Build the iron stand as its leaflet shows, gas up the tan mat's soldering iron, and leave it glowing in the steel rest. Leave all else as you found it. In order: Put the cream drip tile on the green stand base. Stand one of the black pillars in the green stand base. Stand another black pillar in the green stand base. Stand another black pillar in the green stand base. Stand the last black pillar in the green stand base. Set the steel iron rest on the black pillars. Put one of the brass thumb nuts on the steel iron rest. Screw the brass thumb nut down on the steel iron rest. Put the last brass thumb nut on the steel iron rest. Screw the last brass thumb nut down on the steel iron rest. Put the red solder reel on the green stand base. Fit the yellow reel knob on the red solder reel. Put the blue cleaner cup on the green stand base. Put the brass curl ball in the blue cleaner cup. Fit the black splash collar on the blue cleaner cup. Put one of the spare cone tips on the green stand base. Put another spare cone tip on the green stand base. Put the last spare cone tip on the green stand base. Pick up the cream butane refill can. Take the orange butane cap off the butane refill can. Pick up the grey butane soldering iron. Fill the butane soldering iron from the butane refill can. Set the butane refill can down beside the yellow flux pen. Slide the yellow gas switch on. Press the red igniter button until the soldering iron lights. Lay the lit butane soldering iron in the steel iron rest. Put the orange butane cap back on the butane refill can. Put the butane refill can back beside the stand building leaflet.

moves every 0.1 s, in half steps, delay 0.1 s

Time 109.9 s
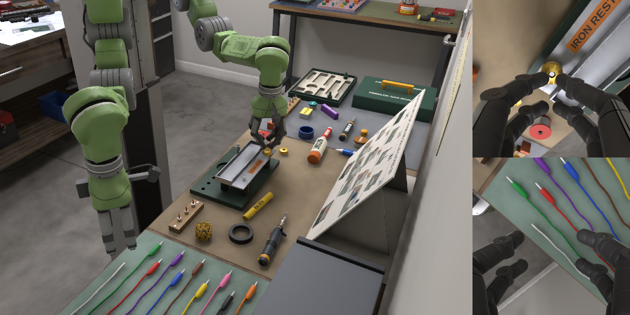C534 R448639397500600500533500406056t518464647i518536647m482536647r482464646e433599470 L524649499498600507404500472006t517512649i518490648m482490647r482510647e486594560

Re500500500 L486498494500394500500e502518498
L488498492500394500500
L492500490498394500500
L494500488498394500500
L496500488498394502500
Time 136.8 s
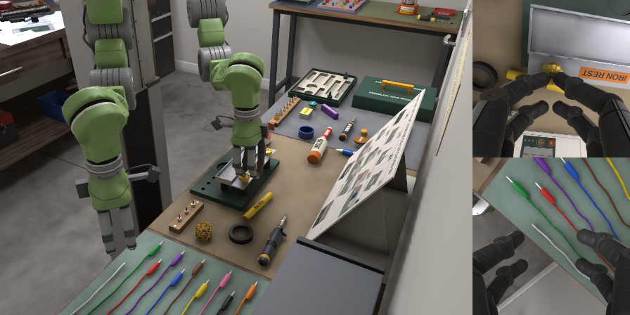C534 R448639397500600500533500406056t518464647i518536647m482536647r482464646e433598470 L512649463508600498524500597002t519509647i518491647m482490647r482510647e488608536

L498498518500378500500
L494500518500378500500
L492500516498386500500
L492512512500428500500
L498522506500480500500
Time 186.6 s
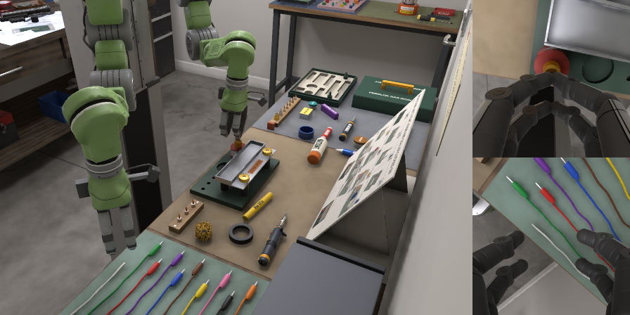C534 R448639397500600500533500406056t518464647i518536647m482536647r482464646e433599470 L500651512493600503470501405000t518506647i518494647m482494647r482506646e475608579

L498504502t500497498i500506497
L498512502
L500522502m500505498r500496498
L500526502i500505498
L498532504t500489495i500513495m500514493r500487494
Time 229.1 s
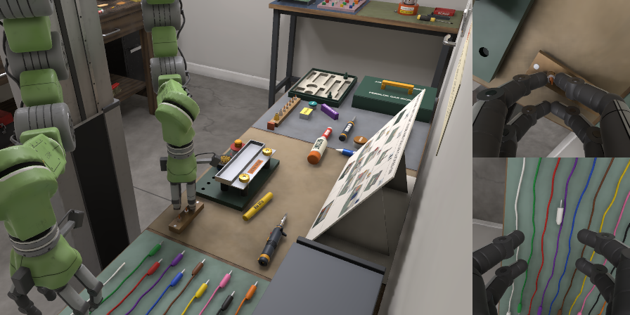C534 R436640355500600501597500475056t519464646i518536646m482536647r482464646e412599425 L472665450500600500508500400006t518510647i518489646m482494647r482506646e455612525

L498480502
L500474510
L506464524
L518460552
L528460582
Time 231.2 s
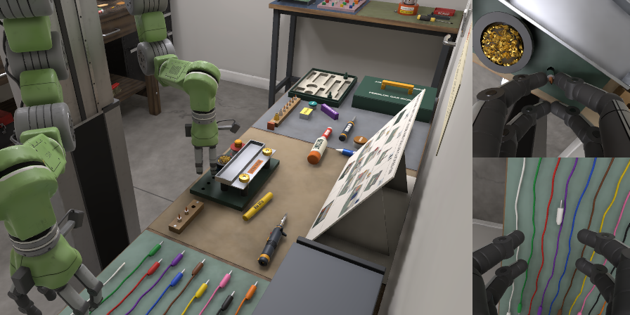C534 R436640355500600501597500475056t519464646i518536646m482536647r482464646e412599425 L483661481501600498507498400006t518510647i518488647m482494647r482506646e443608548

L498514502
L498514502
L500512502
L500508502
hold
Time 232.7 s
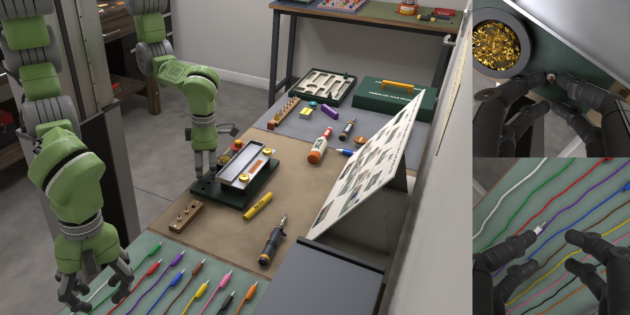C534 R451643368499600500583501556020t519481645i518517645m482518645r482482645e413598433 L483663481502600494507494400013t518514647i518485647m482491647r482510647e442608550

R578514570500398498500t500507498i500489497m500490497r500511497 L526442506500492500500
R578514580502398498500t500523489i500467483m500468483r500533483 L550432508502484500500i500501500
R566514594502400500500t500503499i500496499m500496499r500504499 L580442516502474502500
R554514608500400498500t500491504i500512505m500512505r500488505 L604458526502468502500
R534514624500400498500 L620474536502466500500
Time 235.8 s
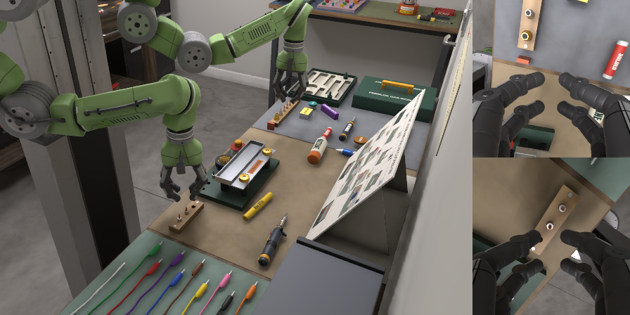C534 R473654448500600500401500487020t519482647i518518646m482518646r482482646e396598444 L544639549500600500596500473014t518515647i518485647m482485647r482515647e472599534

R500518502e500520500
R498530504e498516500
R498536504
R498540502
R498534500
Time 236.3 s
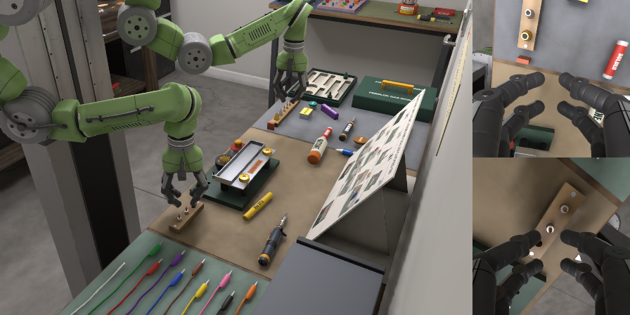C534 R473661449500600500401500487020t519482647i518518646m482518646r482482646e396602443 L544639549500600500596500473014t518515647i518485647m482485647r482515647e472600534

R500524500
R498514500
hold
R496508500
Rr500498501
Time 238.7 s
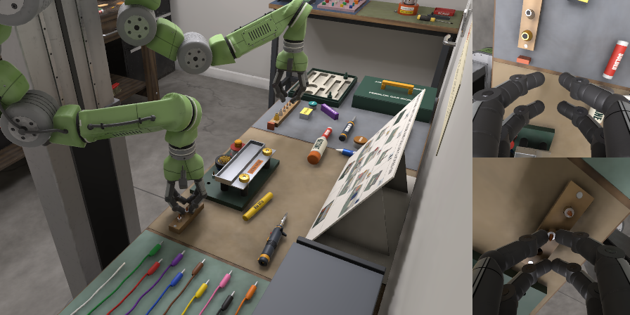C534 R473665449500600500401500487005t518490647i518512647m482507646r482493646e396603443 L544639549500600500596500473014t518515647i518485647m482485647r482515647e472600534

R498482502500496500500
R500476508500484500500t500504499
R502472520500468500500
R508470534500444500500
R510470546500424500500
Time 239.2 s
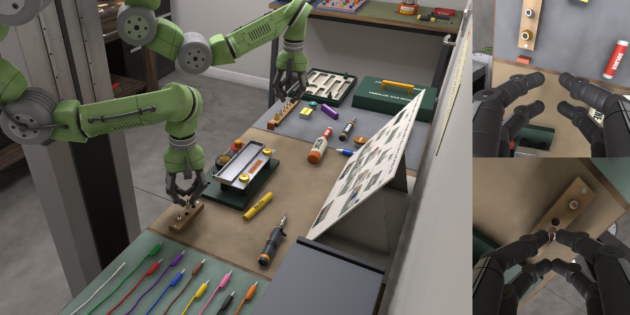C534 R474659452500600500404500471005t518491647i518512647m482507646r482493646e397601443 L544639549500600500596500473014t518515647i518485647m482485647r482515647e472600534

R514472554500410500500
R514476560502404500500
R514478560502402498500
R512482560502402498500
R510494554500410500500
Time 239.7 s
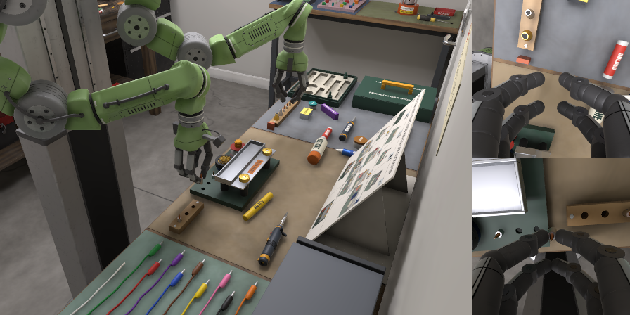C534 R478653466501600500457500410005t518491647i518512647m482507646r482493646e403597443 L544639549500600500596500473014t518515647i518485647m482485647r482515647e472600534

R510506546500424500500
R508522532502448500500
R504534518502470500500
R500534506502486498500
R496524500
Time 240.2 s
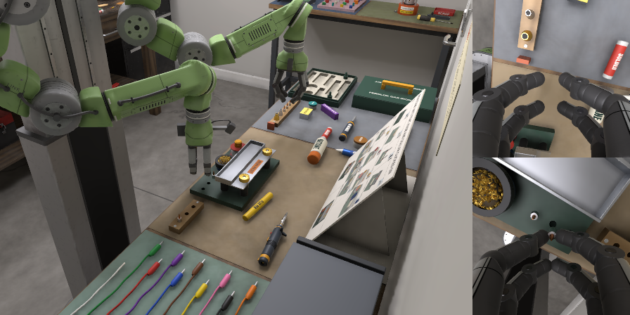C534 R480658476500600500508500400005t518491647i518512647m482507646r482493646e409598445 L544639549500600500596500473014t518515647i518485647m482485647r482515647e472600534

R496512498
hold
R498500500
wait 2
R498500498502500500500
R496504496504500500500
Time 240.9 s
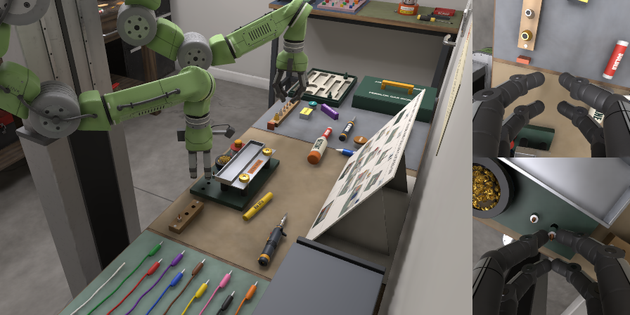C534 R480660476501600501508501400005t518491647i518512647m482507646r482493646e408598445 L544639549500600500596500473014t518515647i518485647m482485647r482515647e472600534

R496506494508500500500
R496510494510500500500
R498512496
R498514498
R498514500
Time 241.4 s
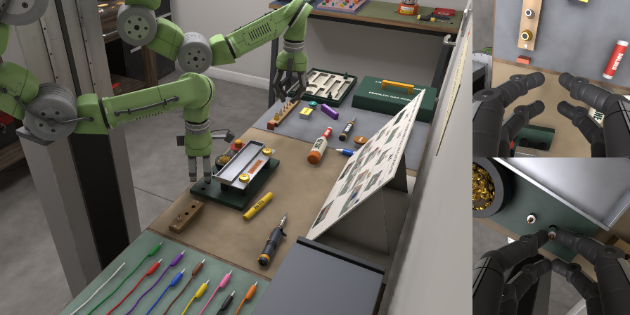C534 R480662475500600506508506401005t518491647i518512647m482507646r482493646e407599445 L544639549500600500596500473014t518515647i518485647m482485647r482515647e472600534

R496512500
hold
hold
R498500498
hold
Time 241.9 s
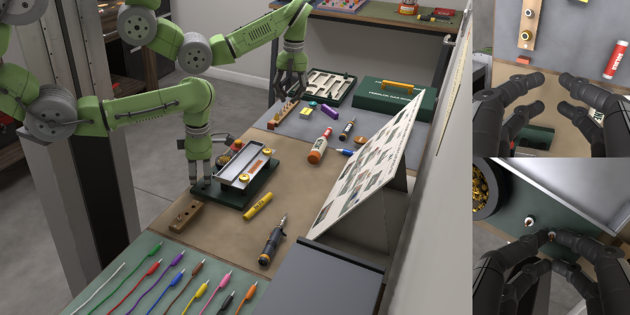C534 R480665475500600506508506401005t518491647i518512647m482507646r482493646e407600445 L544639549500600500596500473014t518515647i518485647m482485647r482515647e472600534

Rt500502499i500497498m500499499r500501499
Rt500501500i500501500m500499500r500501500
Rt500499500m500501500r500499500
R498498500t500498500i500502500m500502500r500498500
Rt500497500i500503500m500503500r500497500
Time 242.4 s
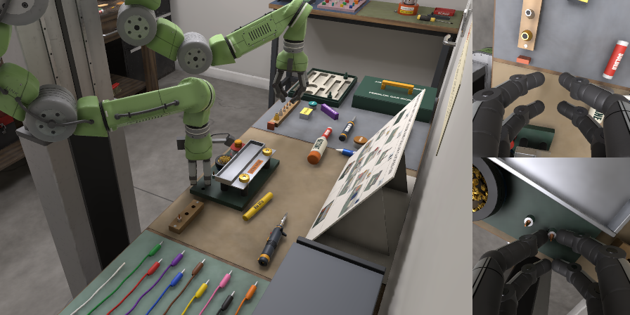C534 R480665475500600506508506401007t518490647i518513647m482507646r482492646e407600445 L544639549500600500596500473014t518515647i518485647m482485647r482515647e472600534

Rt500497500i500503500m500503500r500497500
Rt500493499i500507500m500509500r500491500
Ri500504499
hold
Rt500499500i500499500
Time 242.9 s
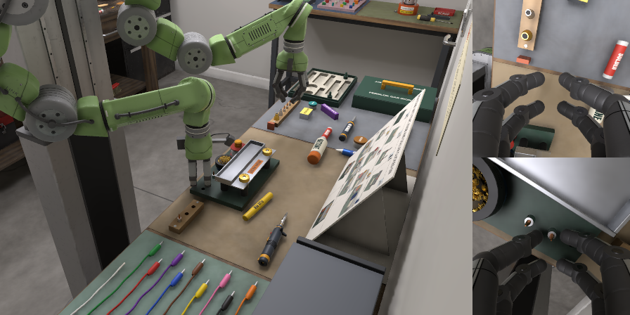C534 R480665475500600506508506401020t518483647i518518647m482515646r482485646e407600445 L544639549500600500596500473014t518515647i518485647m482485647r482515647e472600534

Ri500499500
hold
R498496500
R498492500
R496482498
R496466494e496480498 Le500502500
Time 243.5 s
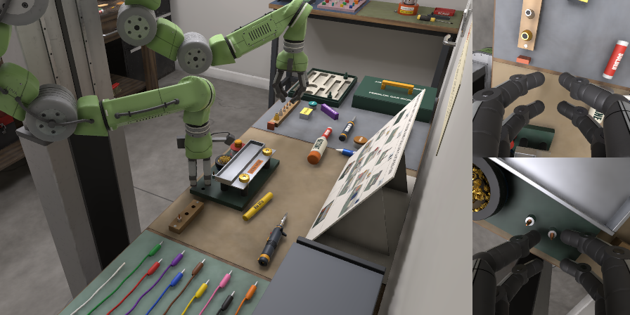C534 R480663475500600506508506401020t518482647i518518646m482517646r482483646e407600444 L544639549500600500596500473014t518515647i518485647m482485647r482515647e472600534

R490454480
R480454456
R468468424496500500500e458496490
R458484396494500500500e446516494 Le500500500
R452496382492500502500
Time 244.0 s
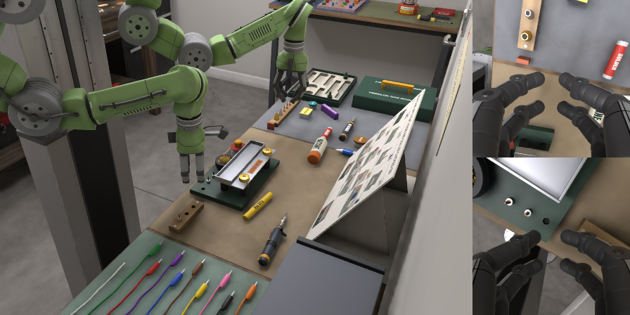C534 R475654463501600505508505400020t518482647i518518646m482517646r482482646e401596443 L544639549500600500596500473014t518515647i518485647m482485647r482515647e472600534

R452500380492500502500
R458502398
R470502426494500500500
R482502458
R492500482
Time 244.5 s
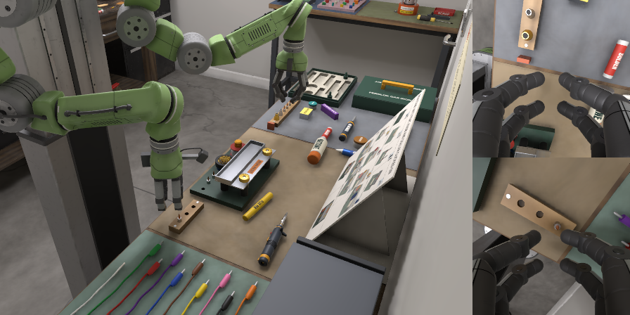C534 R465654437501600501508501400020t518482647i518518646m482517646r482482646e388595446 L544639549500600500596500473014t518515647i518485647m482485647r482515647e472600534

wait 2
Re508544500
R498500500
hold
R498506500
R498514500
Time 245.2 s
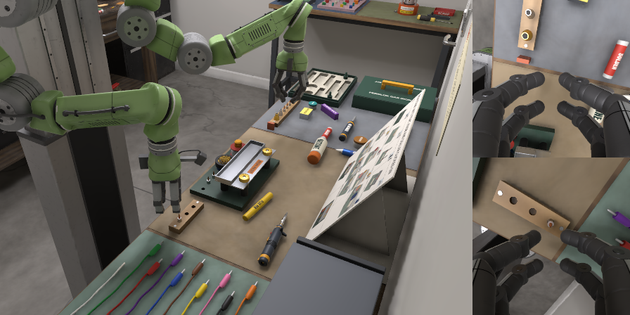C534 R465654437500600500508500400020t518482647i518518646m482517646r482482646e388595446 L544639549500600500596500473014t518515647i518485647m482485647r482515647e472600534

R498524500e502520500 Le500498500
R496536500500500502500
R496540500
R498538500
R498530500
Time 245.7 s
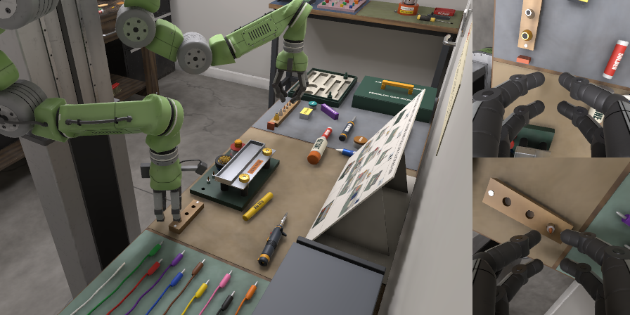C534 R465662437499600500508500400020t518482647i518518646m482517646r482482646e389600446 L544639549500600500596500473014t518515647i518485647m482485647r482515647e472600534

R498520500
R498510500
hold
Ri500501501
hold
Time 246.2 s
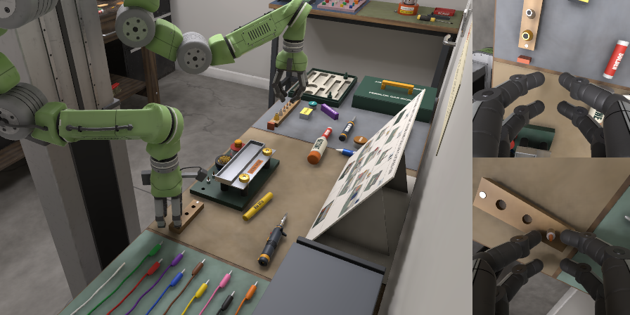C534 R465665437500600500508500400019t518483646i518518646m482517646r482482646e389600446 L544639549500600500596500473014t518515647i518485647m482485647r482515647e472600534

hold
Rt500504501i500497501m500496501r500504501
hold
Ri500496500m500495500r500504500
Rt500506500i500495500m500494500r500506500
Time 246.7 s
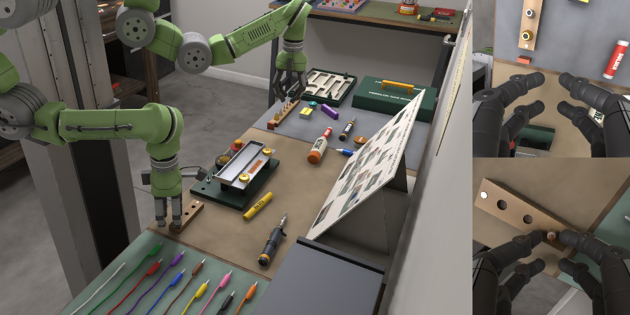C534 R465665437501600500508500400016t518484647i518516647m482514647r482486647e388600446 L544639549500600500596500473014t518515647i518485647m482485647r482515647e472600534

Rt500506500i500495500m500494500r500506500
Rt500506500i500495500m500494500
Rt500507499i500495500m500494500r500506500
Rt500507499i500499500r500505500
R496510494t500503499i500497499m500497499r500503499
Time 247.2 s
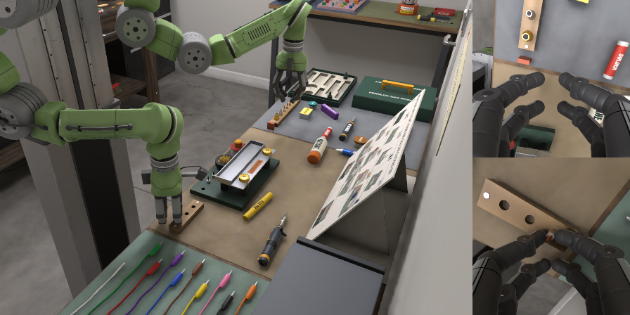C534 R465665437501600501508501400007t518489648i518511647m482507648r482493647e388600446 L544639550500600500596500473014t518515647i518485647m482485647r482515647e472600534

R496508494t500504498i500495498m500495497r500504497
R496504494t500506498i500493498m500494497r500505497e500508498
R496498496e500510498
R498492498e500508498 Le500500500
R498484500e502504498 Le500496500
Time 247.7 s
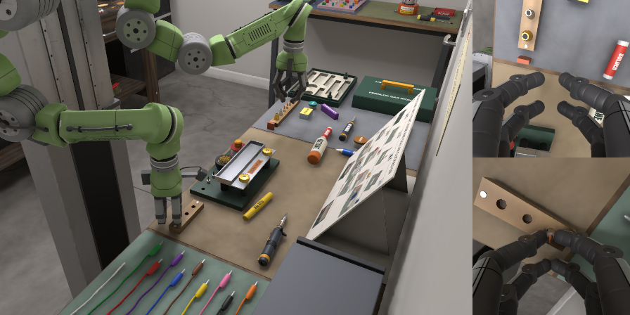C534 R465665437500600500508500400005t518490647i518511647m482506647r482493646e388602446 L544639549500600500596500473014t518515647i518485647m482485647r482515647e472600534

R502476512
R510470534
R522468562
R534464592
R540470608500502500500
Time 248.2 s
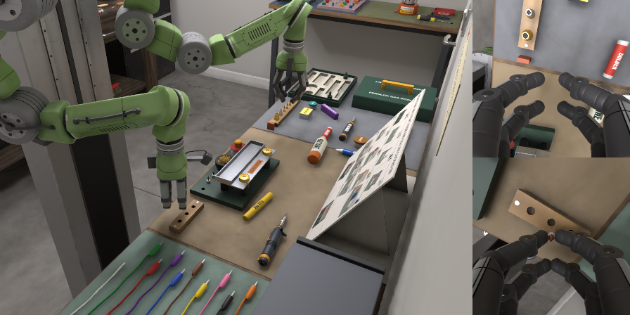C534 R468658446500600500508500400005t518490647i518511648m482506647r482493646e391602444 L544639549500600500596500473014t518515647i518485647m482485647r482515647e472599534

R538478606
R530496586t500503499i500493497
R520518556
R508530530
R500528510502500498500
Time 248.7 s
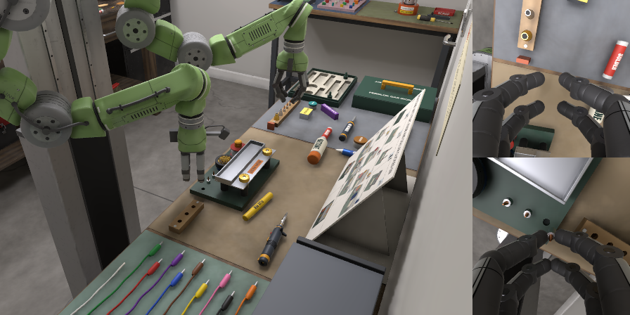C534 R477657468499600499507499400005t518490647i518511647m482506647r482493646e404603444 L544639549500600500596500473014t518515647i518485647m482485647r482515647e472599534

R498518502
R498508498
hold
hold
R498500500
R498502500502500500500
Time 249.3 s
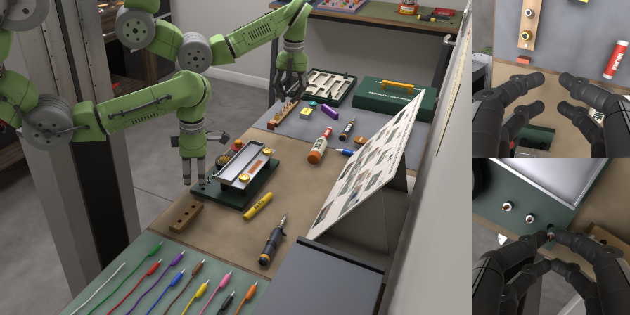C534 R477660468500600500507500400005t518490647i518511647m482506647r482493646e404605444 L544639549500600500596500473014t518515647i518485647m482485647r482515647e472599534

R498502498504500500500
R498504498508500502500
R498508498512500502500
R498510498510500502500
R498512498506500500500
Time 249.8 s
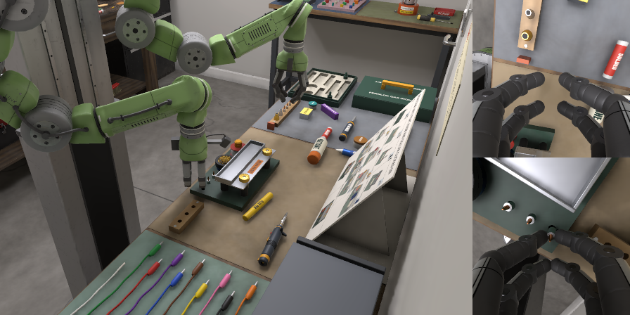C534 R477662468499600507507507400005t518490647i518511647m482506647r482493646e404606444 L544639549500600500596500473014t518515647i518485647m482485647r482515647e472599534

R496514500
R496514500
R498508500
hold
hold
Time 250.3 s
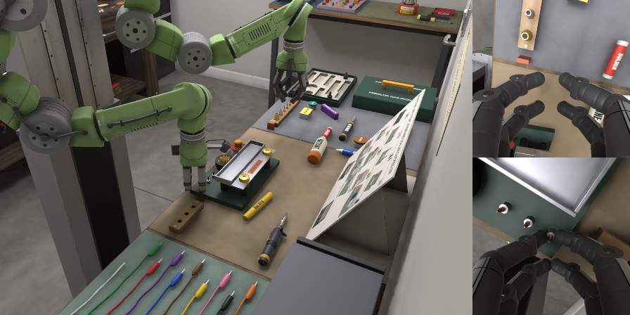C534 R477665468499600508507508401005t518489648i518511647m482506647r482493646e403607443 L544639549500600500596500473014t518515647i518485647m482485647r482515647e472599534

Rt500503499i500495498m500496499r500504499
Rt500501500i500498500m500499500r500501500
Rt500499500i500501500m500501500r500499500
Rt500499500i500502500
Rt500498499i500503500m500502499r500498499
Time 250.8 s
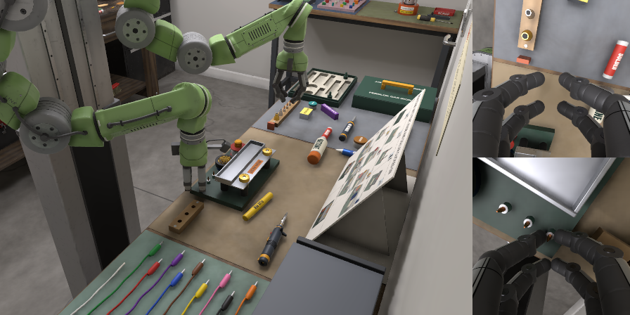C534 R477665468499600508507508401008t518488648i518511647m482507647r482492647e403607443 L544639549500600500596500473014t518515647i518485647m482485647r482515647e472599534

Rt500498499i500503500m500503499r500497499
Rt500495499i500507500m500508500r500494500
Rt500491499i500513500m500513500r500489500
Rt500487500i500520500m500517501r500484501
Rt500485500i500526499m500518500r500482500
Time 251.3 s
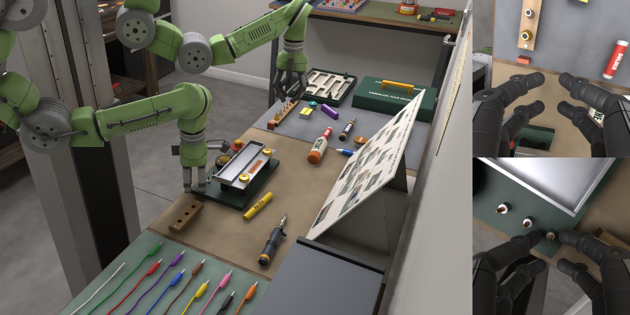C534 R477665468499600508507508401022t518480647i518518646m482516646r482484646e403607443 L544639549500600500596500473014t518515647i518485647m482485647r482515647e472599534

Rt500486500i500528498m500517500r500483500
Ri500516499r500488500
Ri500500501
Ri500492502
Ri500492501
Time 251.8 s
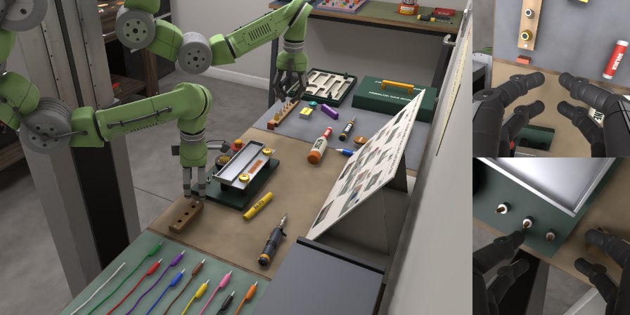C534 R477665468499600508507508401062t518464647i518542646m482535647r482465647e403607443 L544639549500600500596500473014t518515647i518485647m482485647r482515647e472599534

hold
R498496500
R498494500
R498488498
R500470496500504500500
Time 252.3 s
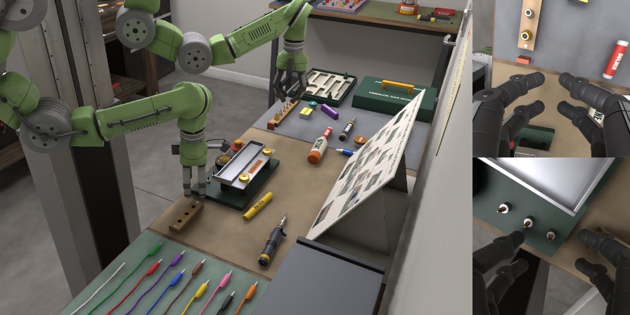C534 R477664468499600508507508401056t518464647i518536646m482536647r482464647e403607443 L544639549500600500596500473014t518515647i518485647m482485647r482515647e472599534

R504452492500512502500
R516442480498534502500
R530442466496556504500
R544456452496580506500
R552472442496596508500
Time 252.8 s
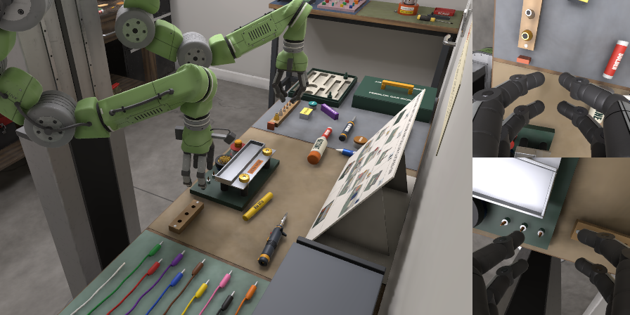C534 R482651463499600507477506403056t518464647i518536646m482536647r482464647e407604444 L544639549500600500596500473014t518515647i518485647m482485647r482515647e472599534

R554488438496602508500
R554498438496602510500
R554504438498602510500
R554504436500604508500
R552504436502604506500
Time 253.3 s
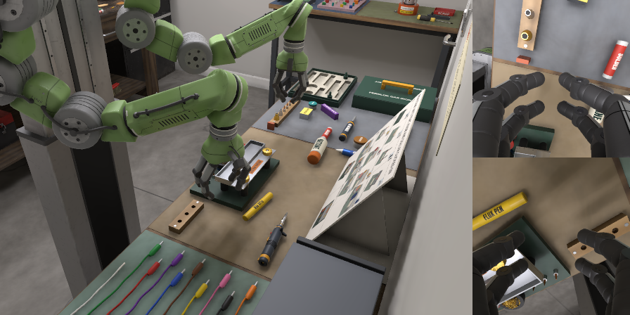C534 R498650445496600508405499470056t518464647i518536646m482536647r482464647e425605443 L544639549500600500596500473014t518515647i518485647m482485647r482515647e472600534

R552504436504604506500
R552502438506604506500
R554502436506604504500
R552502436506604502500
R552502436506602500500
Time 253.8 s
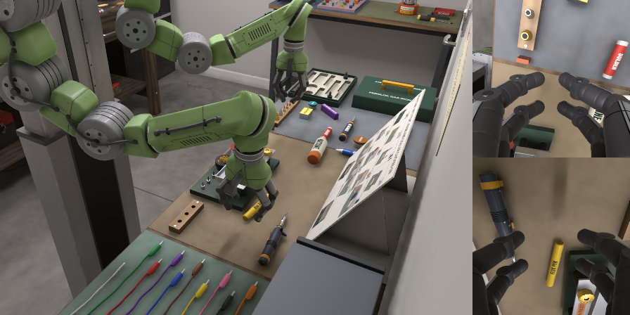C534 R513651428502599515420492559056t518464647i518536646m482536647r482464647e438607436 L544639549500600500596500473014t518515647i518485647m482485647r482515647e472600534

R552504438508604500500
R552504438508604498500
R550502438508604496500
R550502440506604494500
R548504442504600494500
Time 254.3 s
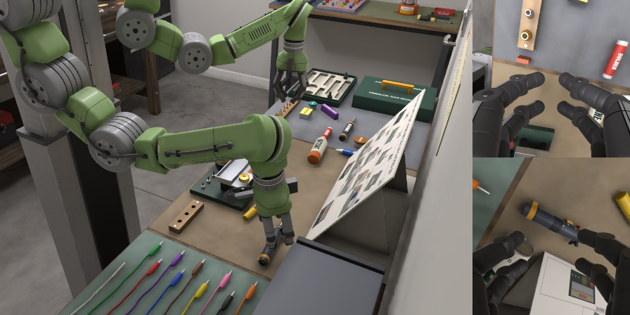C534 R526652413516598515491486599056t518464647i518536646m482536647r482464647e445609430 L544639549500600500596500473014t518515647i518485647m482485647r482515647e472599534

R544506448504592492500
R534508460502570494500
R522510476502546494500
R510510488500524496500
R500510496
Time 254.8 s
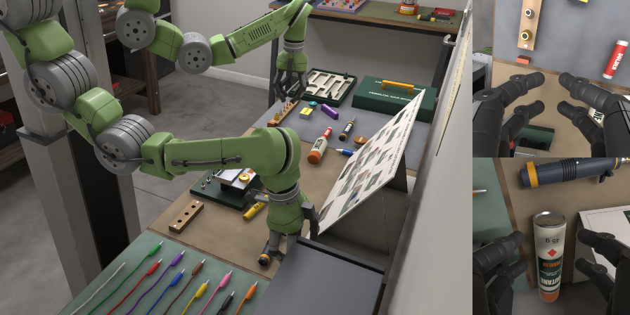C534 R536655402526596504551482584056t518464647i518536646m482536647r482464647e448609427 L544639549500600500596500473014t518515647i518485647m482485647r482515647e472599534

hold
hold
hold
R500510502e500486502
R504522502e500486502
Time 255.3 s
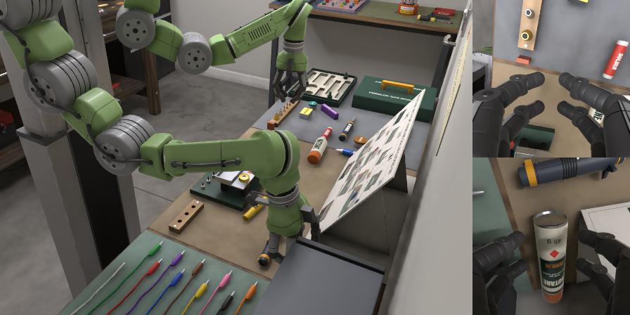C534 R536656402527596504552482584056t518464647i518536646m482536647r482464647e448609428 L544639549500600500596500473014t518515647i518485647m482485647r482515647e472599534

R508536504e506492502
R510546504500502500500e508502500
R508536502e508500500
R504522500e506500500
R500510500m500501500
